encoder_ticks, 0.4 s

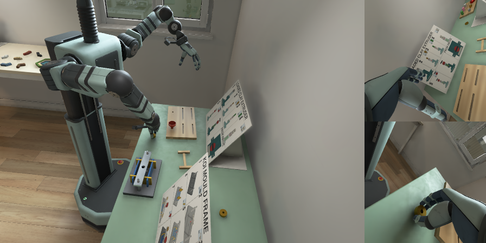R joints 103 2 32 104 -4 -13 -106, 332 40 18, 0 2 -100, -43 90 1, 25, tips 14 22 105, 19 59 107, 3 58 108, -9 34 56. L joints 167 69 48 135 77 -6 -28, 400 299 330, 0 0 -100, -100 0 0, 81, tips 13 10 103, 18 -89 104, 3 -89 105, -11 -90 102. Torso joints 765. Base. Camera 826 -723 792, -32 73 -60, 90 43 6
3219,2073,2415,3231,1997,1905,844,25,14,22,105,19,59,107,3,58,108,-9,34,56,3944,2829,2591,3581,2928,1977,1725,81,13,10,103,18,-89,104,3,-89,105,-11,-90,102,765,0,0,2048

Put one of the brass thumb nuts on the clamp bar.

3237,2077,2420,3246,1999,1902,852,9,13,28,104,18,57,107,3,56,107,-9,34,56,3945,2829,2591,3581,2928,1977,1725,81,13,10,103,18,-89,104,3,-89,105,-11,-90,102,765,0,0,2048
